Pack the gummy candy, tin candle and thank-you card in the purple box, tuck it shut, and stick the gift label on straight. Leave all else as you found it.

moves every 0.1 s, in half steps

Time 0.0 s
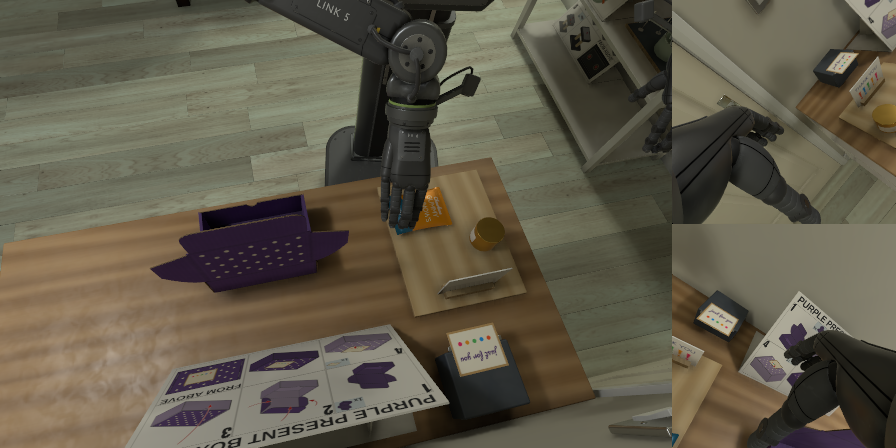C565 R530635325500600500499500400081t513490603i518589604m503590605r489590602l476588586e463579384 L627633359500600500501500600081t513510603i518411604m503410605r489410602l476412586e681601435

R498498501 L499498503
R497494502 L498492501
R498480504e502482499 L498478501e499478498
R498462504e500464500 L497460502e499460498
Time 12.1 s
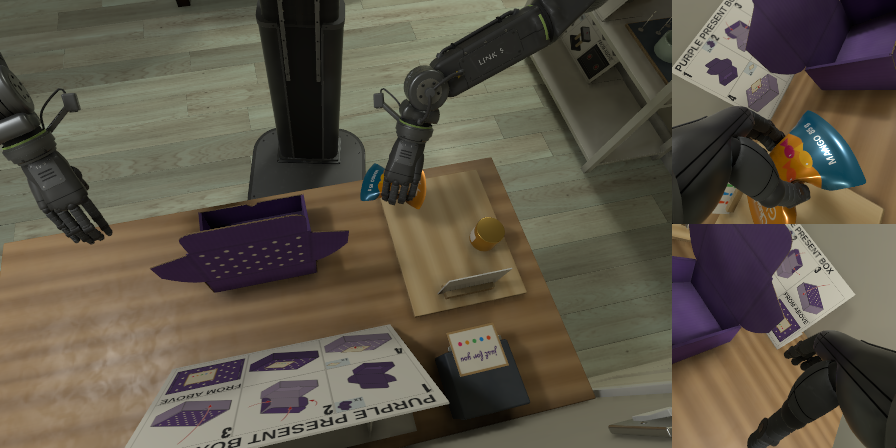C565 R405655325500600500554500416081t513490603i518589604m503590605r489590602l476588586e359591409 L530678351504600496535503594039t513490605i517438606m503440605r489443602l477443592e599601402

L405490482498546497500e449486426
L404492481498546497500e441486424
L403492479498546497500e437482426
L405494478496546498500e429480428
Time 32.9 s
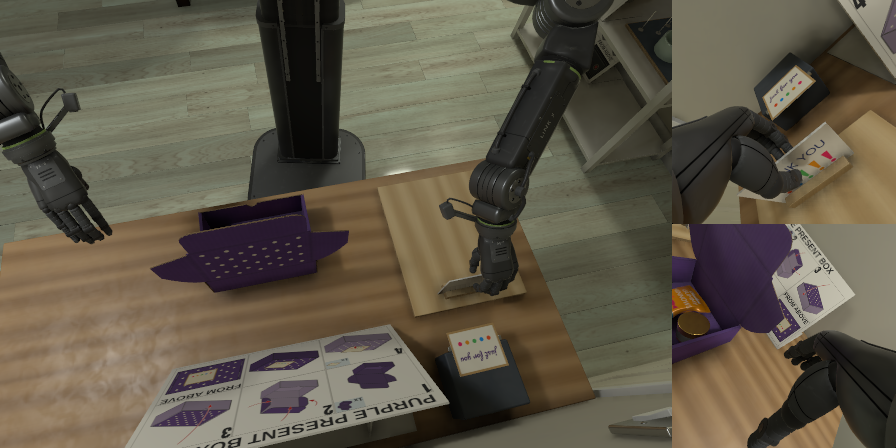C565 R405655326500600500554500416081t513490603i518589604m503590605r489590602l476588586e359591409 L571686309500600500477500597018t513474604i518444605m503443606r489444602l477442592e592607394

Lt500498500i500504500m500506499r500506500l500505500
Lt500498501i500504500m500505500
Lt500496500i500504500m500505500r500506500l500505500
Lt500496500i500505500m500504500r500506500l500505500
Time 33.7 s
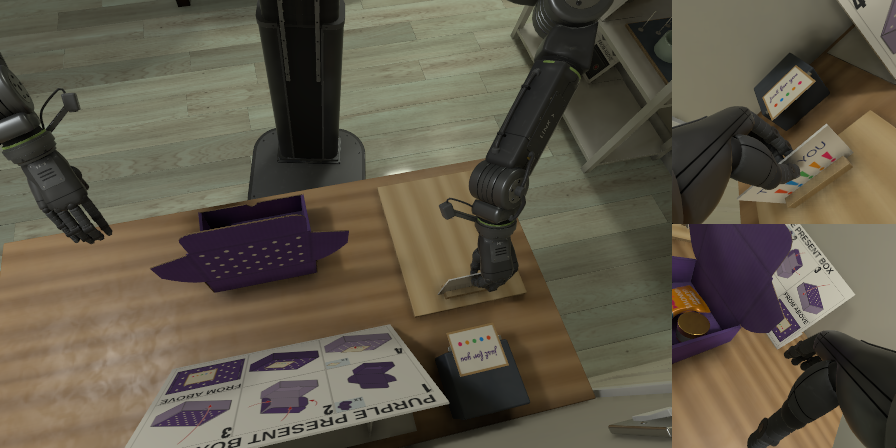C565 R405655326500600500554500416081t513490603i518589604m503590605r489590602l476588586e359591409 L571686309500600500477500597001t513468605i518454605m503455605r489456603l477453592e592607394

Lt500494498i500502499m500500499r501503499l500504500
Lt501488496i499503498m500501499
Lt501483493i499505497m500501498
Lt501485494m500503498r500503498
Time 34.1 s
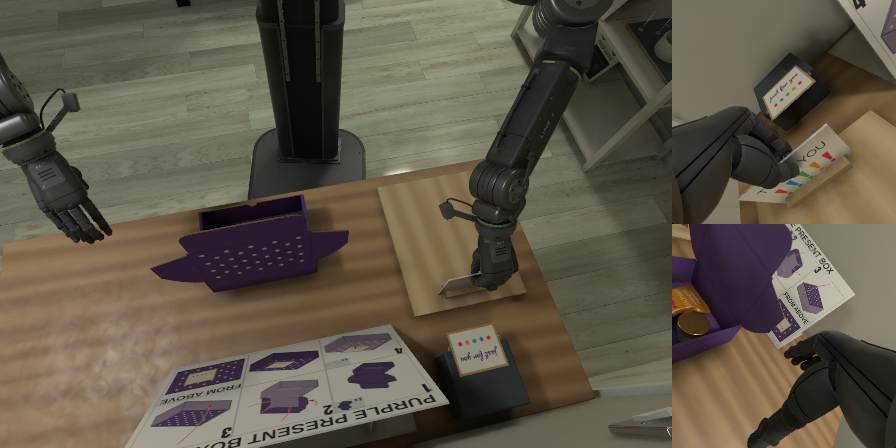C565 R405655325500600500554500416081t513490603i518589604m503590605r489590602l476588586e359591409 L571686309500600500477500597000t513467604i517456605m503455605r490456603l477457592e592607394

Lt501485494i500507497m500504498r500504498l501502499
L501498502500500500500
hold
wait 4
L502496503
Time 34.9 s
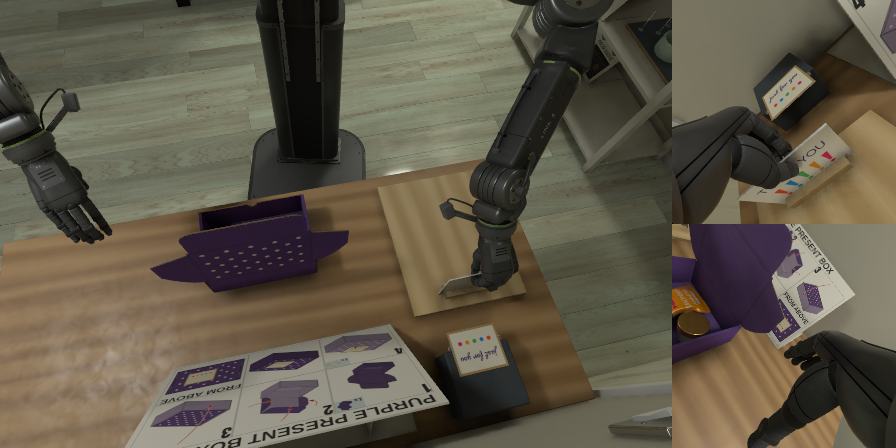C565 R405655325500600500554500416081t513490603i518589604m503590605r489590602l476588586e359591409 L571686309500600500477500597000t513467604i518456605m503456605r489456603l477457592e592607394

hold
hold
hold
L499466503
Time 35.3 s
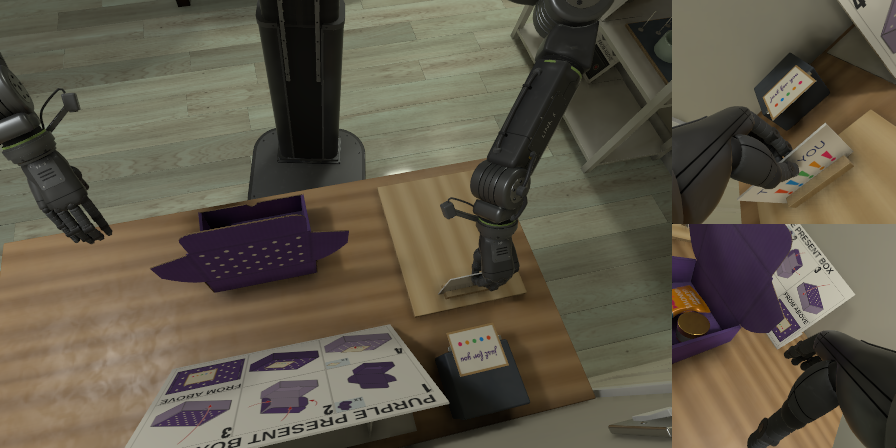C565 R405655325500600500554500416081t513490603i518589604m503590605r489590602l476588586e359591409 L571686309500600500477500597000t513467604i518456605m503456605r489456603l477457592e593607394

L496436505500502500500
L482422517502510499500
L467432533505520497500e517464518
L451450548508530494500e516470520
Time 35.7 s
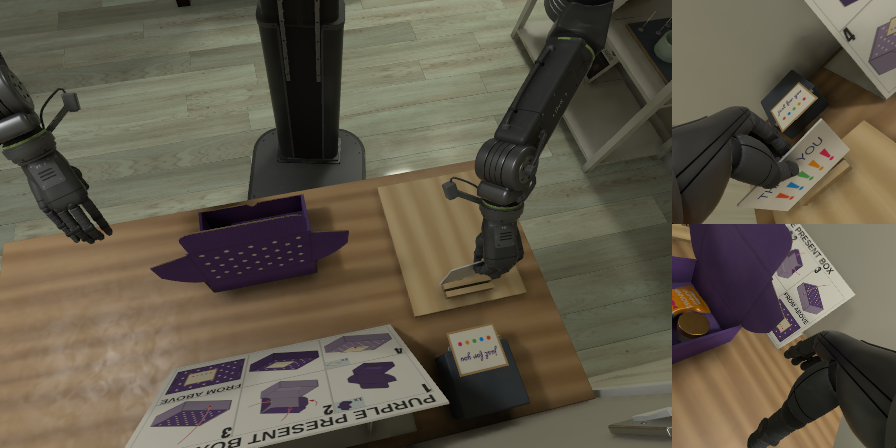C565 R405655326500600500554500416081t513490603i518589604m503590605r489590602l476588586e359591409 L568674312501600501485499599000t513466604i518455605m503456604r489458602l478458591e596602397

L439462559511538495500e514472517
L432470564511542495500
L429472566511544495500
L426476565511544495500
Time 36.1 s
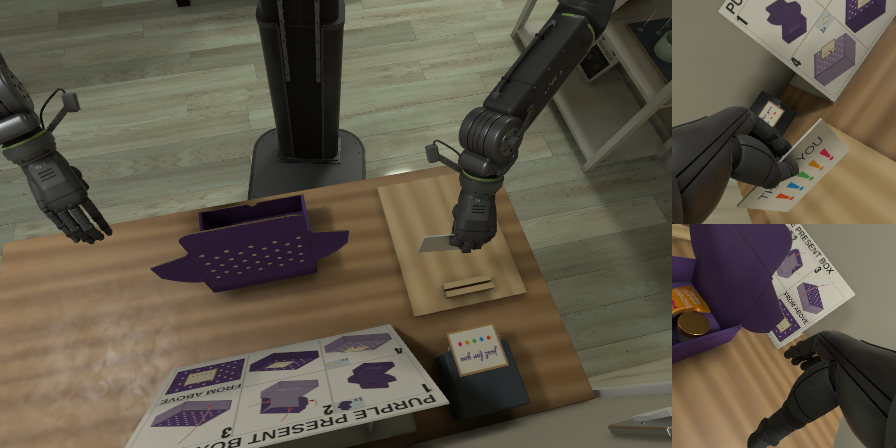C565 R405655325500600500554500416081t513490603i518589604m503590605r489590602l476588586e359591409 L556668323506600506509493599000t513466604i518455605m503456604r489458602l478458591e598598401

L424480562512544497500
L420486560512544497500
L419490558511544495500
L416494555511546495500
